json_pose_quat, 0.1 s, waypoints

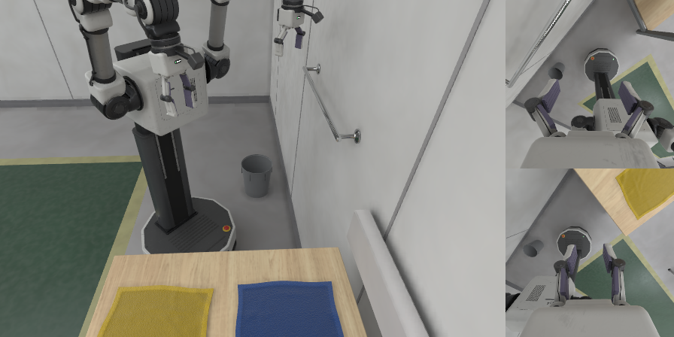R 531 -265 1355, 9 3 -100, 7 -100 -2, 46. L 497 206 1364, 0 0 -100, 0 -100 0, 96. Camera 1106 -645 1699, -52 58 -63, 74 67 0
{"right": {"position": [0.531, -0.265, 1.355], "rotation": [0.012, -0.998, -0.033, -0.048], "gripper": 0.046}, "left": {"position": [0.497, 0.206, 1.364], "rotation": [0.000, -1.000, 0.000, 0.001], "gripper": 0.096}}

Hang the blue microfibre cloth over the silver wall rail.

{"right": {"position": [0.579, -0.278, 1.287], "rotation": [0.020, -0.993, -0.063, -0.096]}, "left": {"position": [0.497, 0.207, 1.364]}}
